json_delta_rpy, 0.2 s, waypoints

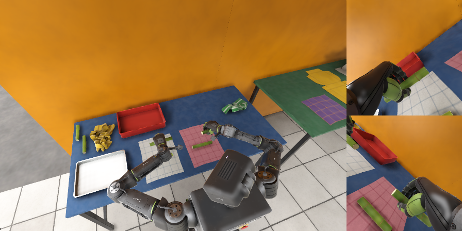R 511 -169 946, 26 8 -96, 93 24 27, 20, tips 18 31 124, 20 66 126, 4 65 125, -12 64 122, -28 62 109. L 537 160 943, 43 -1 -90, -90 2 -43, 21, tips 15 -28 124, 21 -64 126, 4 -64 125, -12 -63 121, -28 -62 109. Base. Camera -93 261 1909, 64 -19 -74, -31 -95 -2

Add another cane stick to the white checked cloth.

{"right": {"position": {"x": -11.8, "y": 16.7, "z": -22.7}, "rotation": {"roll": 0.4, "pitch": -4.4, "yaw": -3.5}, "grip": 0.06, "thumb": {"thumb_x": 1.4, "thumb_y": 31.1, "thumb_z": -13.1}, "index": {"index_x": -0.7, "index_y": -20.2, "index_z": -7.2}, "middle": {"middle_x": 0.5, "middle_y": -9.7, "middle_z": -3.9}, "ring": {"ring_x": 0.7, "ring_y": -3.7, "ring_z": -1.1}, "little": {"little_x": 0.1, "little_y": 0.0, "little_z": 0.0}}, "left": {"position": {"x": -20.8, "y": 4.4, "z": -21.7}, "rotation": {"roll": -0.3, "pitch": -2.5, "yaw": 0.5}, "grip": 0.07, "thumb": {"thumb_x": -1.0, "thumb_y": -22.2, "thumb_z": -7.0}, "index": {"index_x": -0.6, "index_y": 12.7, "index_z": -4.0}, "middle": {"middle_x": 0.2, "middle_y": 4.4, "middle_z": -1.4}, "ring": {"ring_x": 0.4, "ring_y": 4.7, "ring_z": -1.3}, "little": {"little_x": 0.1, "little_y": 0.0, "little_z": 0.0}}}
